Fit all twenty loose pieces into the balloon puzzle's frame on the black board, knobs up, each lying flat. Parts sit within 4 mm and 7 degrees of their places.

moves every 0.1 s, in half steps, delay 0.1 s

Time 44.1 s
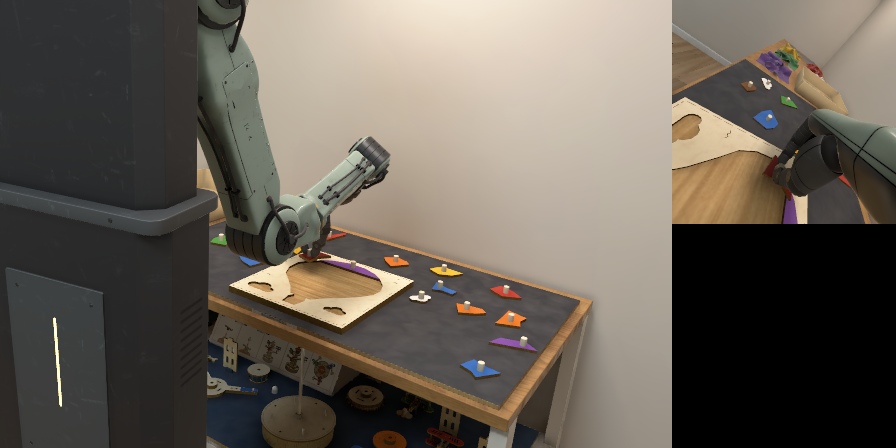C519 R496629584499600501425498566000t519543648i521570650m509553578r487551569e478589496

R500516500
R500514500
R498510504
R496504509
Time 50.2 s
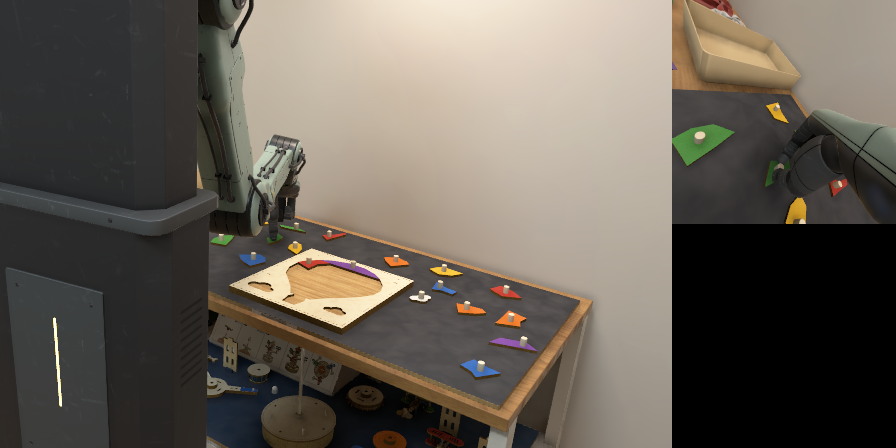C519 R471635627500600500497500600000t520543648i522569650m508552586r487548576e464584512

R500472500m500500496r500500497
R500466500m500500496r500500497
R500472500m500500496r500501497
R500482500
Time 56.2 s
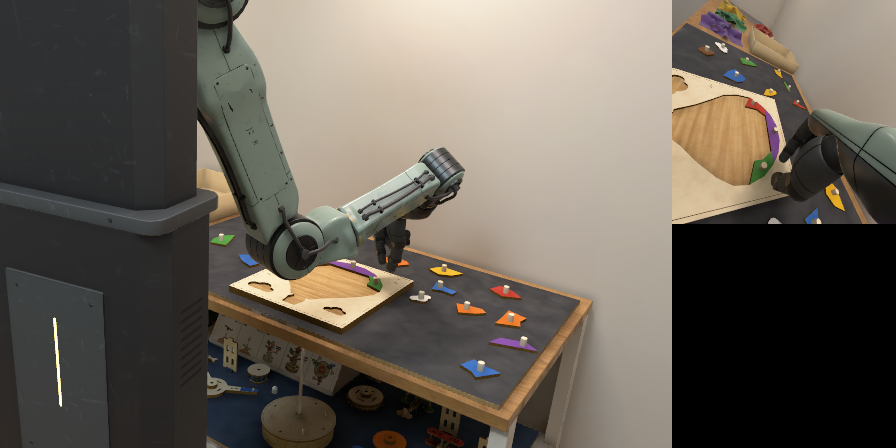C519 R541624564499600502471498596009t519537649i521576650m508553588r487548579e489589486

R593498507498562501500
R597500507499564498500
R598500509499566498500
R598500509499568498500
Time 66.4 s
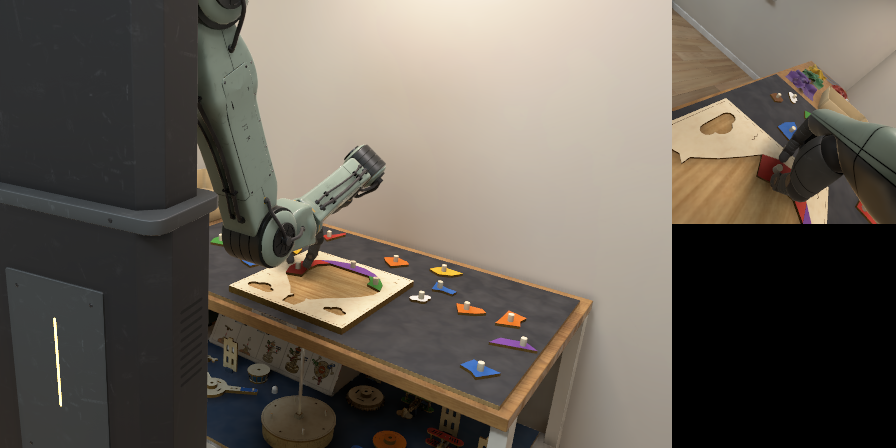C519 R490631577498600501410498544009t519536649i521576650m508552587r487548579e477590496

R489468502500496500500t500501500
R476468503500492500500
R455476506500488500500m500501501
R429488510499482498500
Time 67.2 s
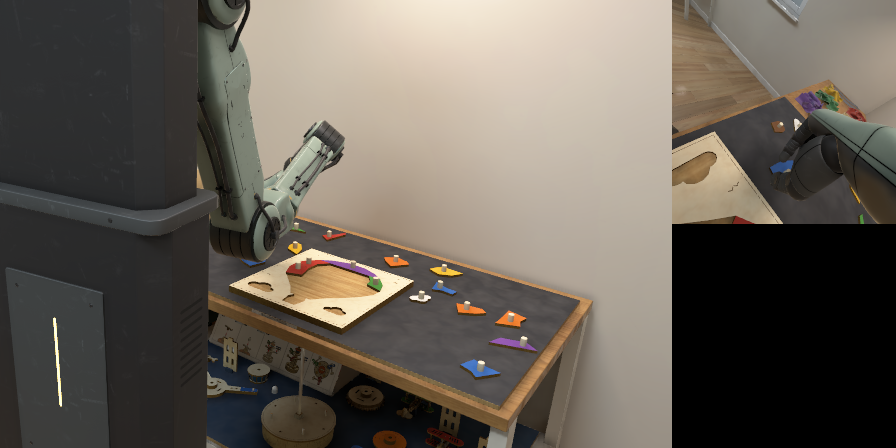C519 R462624581500600500402500520009t519537649i521576650m508553590r487548580e468589500

R388504516501470502500
R393508515501472502500
R407514511500476500500
R431516509501482502500
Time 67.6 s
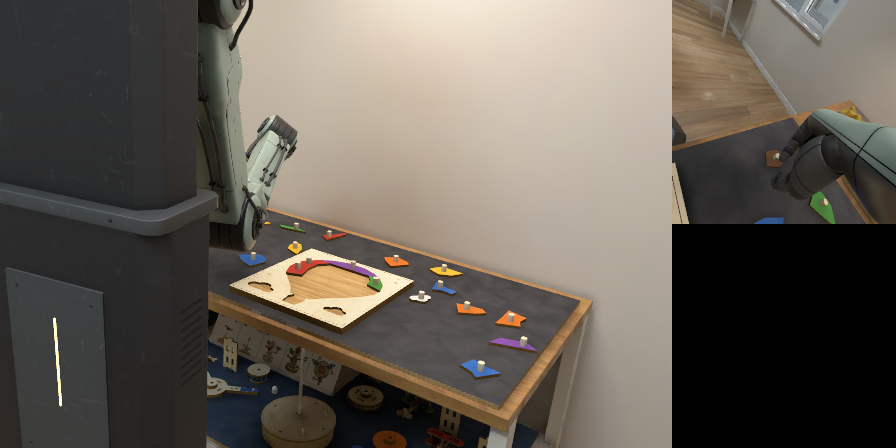C519 R439626583501600500400501499009t519537649i521576650m508553590r487548580e461588506

R456514505501488502500
R479510503
R492506502
hold
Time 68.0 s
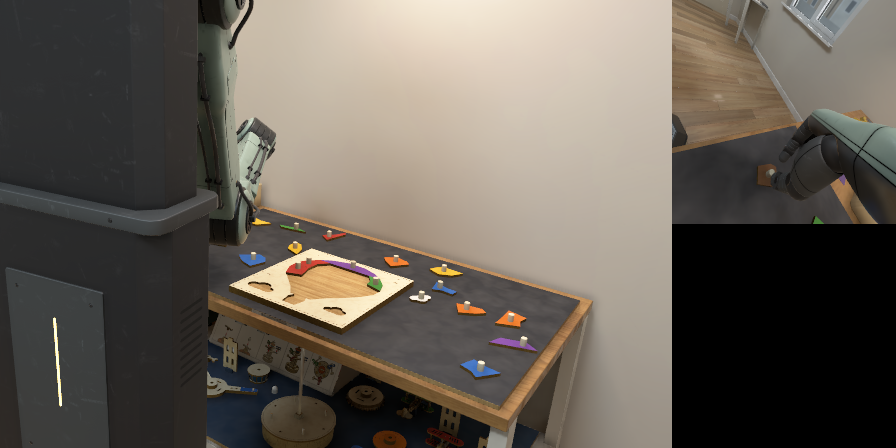C519 R432628584500600500400500494009t519537649i521576650m508553590r487548580e458587507

hold
hold
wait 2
R500510500
R502522499
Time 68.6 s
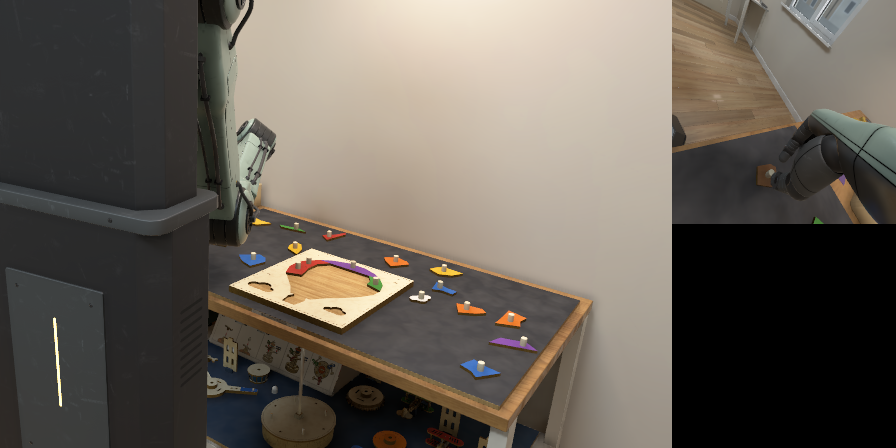C519 R432628584500600500400500494009t519537649i521576650m508553590r487548580e458587507

R502528499
R500526500500502500500
R500522500
R500516500
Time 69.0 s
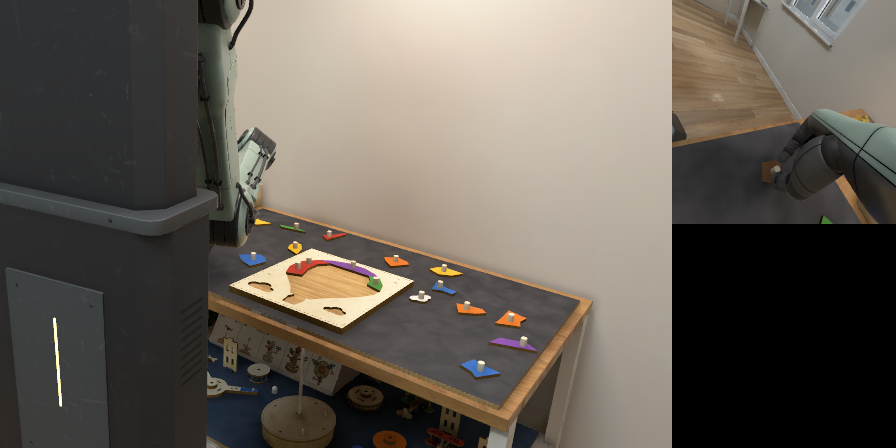C519 R432634584500600500400500495009t519537649i521576650m508553590r487548580e459588506

R500508500
R500502500
hold
Rt500503500i501496500
Rt500505500i501494500
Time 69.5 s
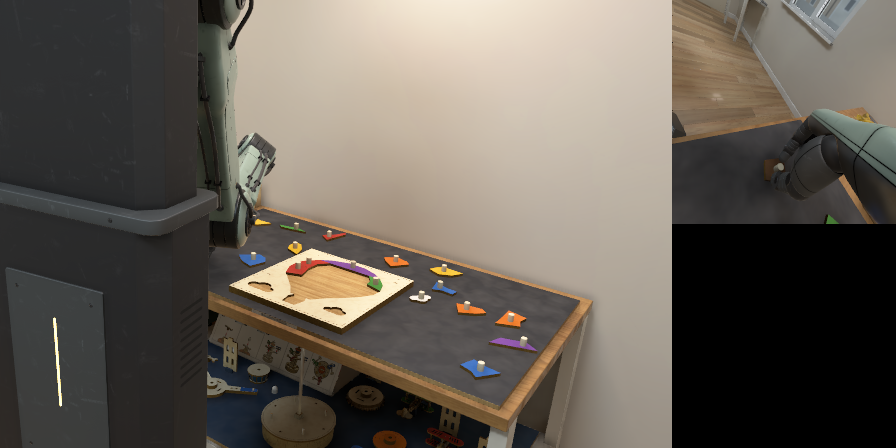C519 R432636584500600500400500495009t519537649i521576650m508553590r487548580e459588506

hold
Rt500501500i500498500
Rt500505499i500495499m500500498r500500498
Rt501507498i501493498m500499496r500500496
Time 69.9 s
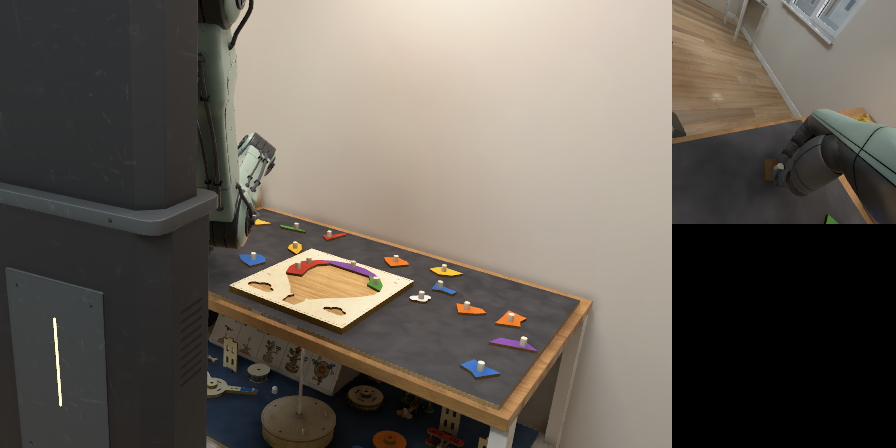C519 R432636584500600500400500495002t520541649i521571650m508553590r487548580e459588505

R500496500
R500488500i501494498m500500496r500500496
R500478500m500500496r500500497
R500470500m500500496r500500497
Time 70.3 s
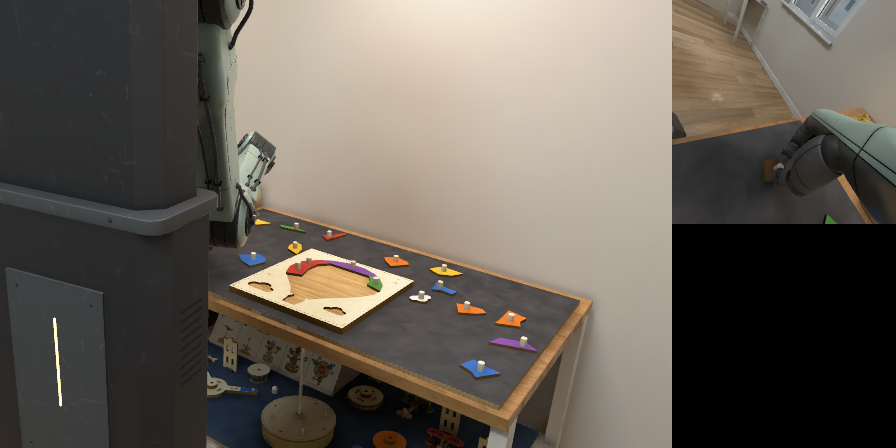C519 R432634584500600500400500495000t520542648i522569650m508552585r487548575e459588506

R500470500m500500496r500501497
R500478500
R500488500m500500497r500501497
hold
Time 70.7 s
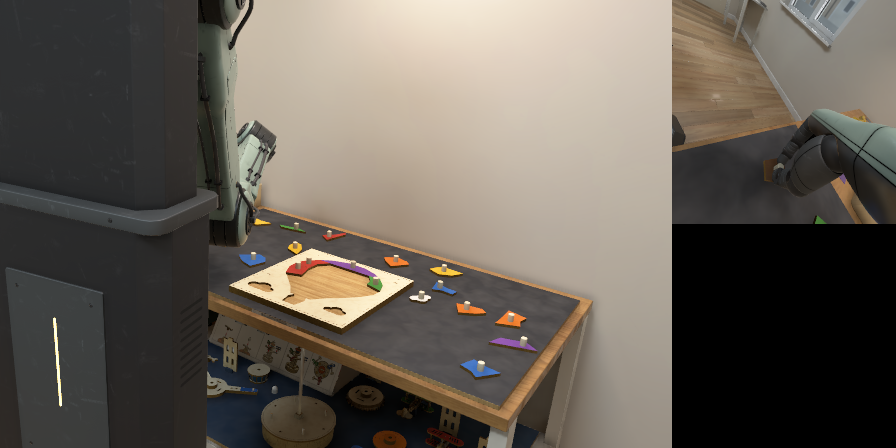C519 R432629584500600500400500495000t520542648i522569650m508553581r487549571e459587506

Rm500501497r500501498
hold
hold
R505496497500502500500
R513492490500508500500
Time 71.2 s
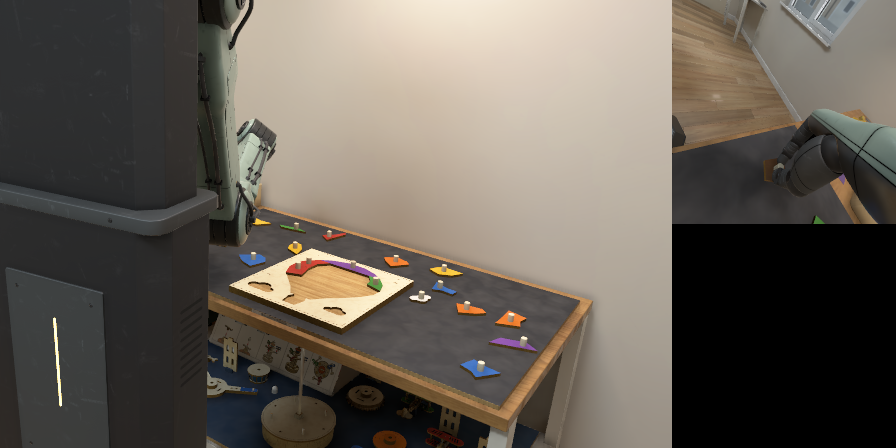C519 R432628584500600500400500495000t520542648i522569650m508554578r487550569e459587506

R533488473500518500500
R553486457500530500500
R575486439500544500500
R591488427500554500500
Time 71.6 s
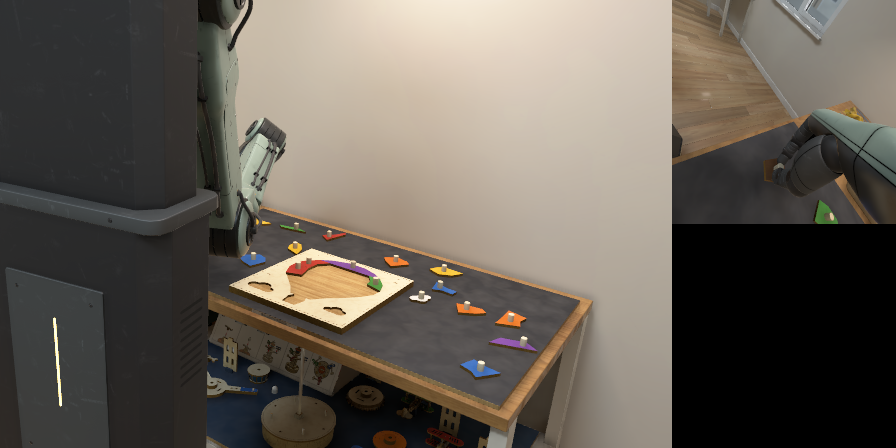C519 R441625577500600500401500513000t520542648i522569650m508554578r487550569e462592493

R601492419500558500500
R602498418498558501500
R601502419497558499500
R599502420498558497500
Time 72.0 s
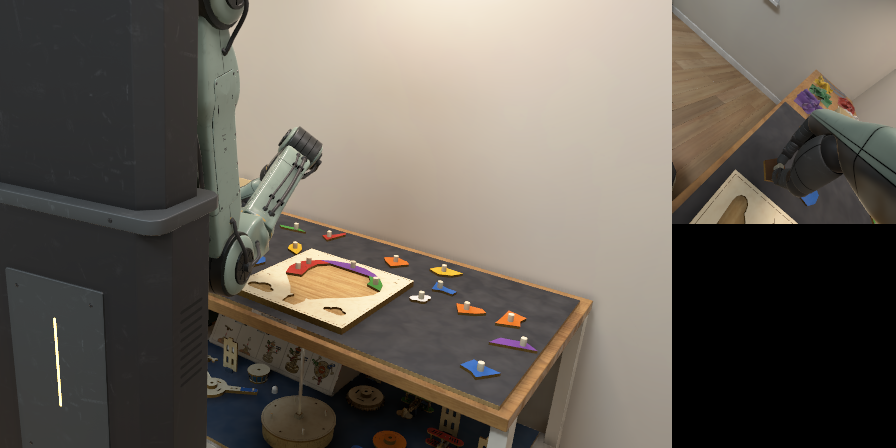C519 R464624560499600501416498554000t520542648i522569650m508554578r487550569e460597471

R596506422498556497500
R593510426499554498500
R576514440499544498500
R555514456496532498500
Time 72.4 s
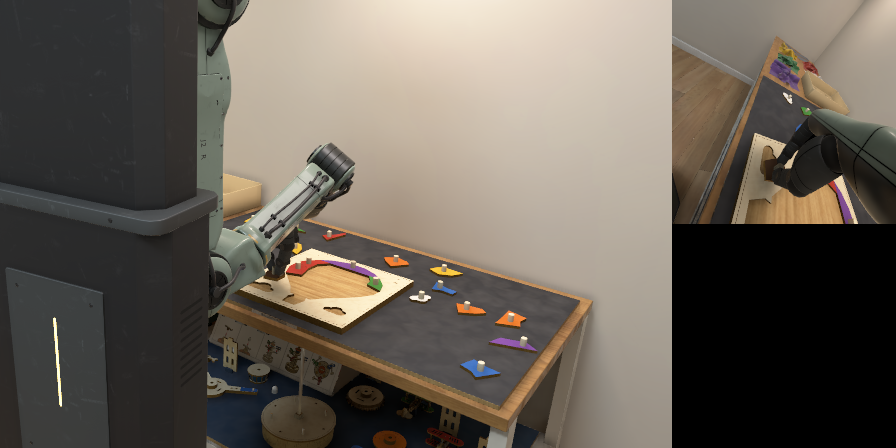C519 R485625543499600502445498584000t520542648i522569650m508554578r487550569e453597458

R534512475496520498500
R514510489498508497500
R505506497
R502500499499500498500
